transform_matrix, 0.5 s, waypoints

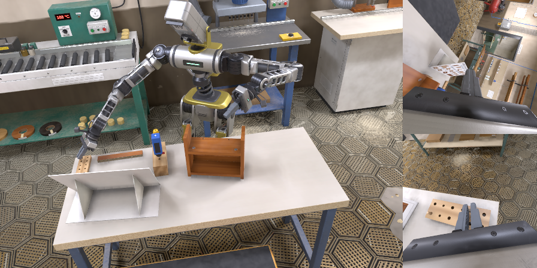R 639 -460 61, 57 -41 -71, -59 -81 0, 6. L 505 336 412, 84 -41 -36, 34 -13 93, 0. Base. Camera 1552 733 1194, -71 -35 -62, -40 91 -7
right matrix: 0.570 -0.591 0.570 0.639 -0.421 -0.806 -0.415 -0.460 0.705 -0.004 -0.709 0.061; gripper: 0.006
left matrix: 0.426 0.340 0.838 0.505 0.904 -0.131 -0.407 0.336 -0.028 0.931 -0.363 0.412; gripper: 0.000
base: 0.000 0.000 0.000

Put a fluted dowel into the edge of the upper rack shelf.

right matrix: 0.721 -0.275 0.636 0.593 -0.284 -0.955 -0.091 -0.316 0.632 -0.115 -0.766 0.170; gripper: 0.000
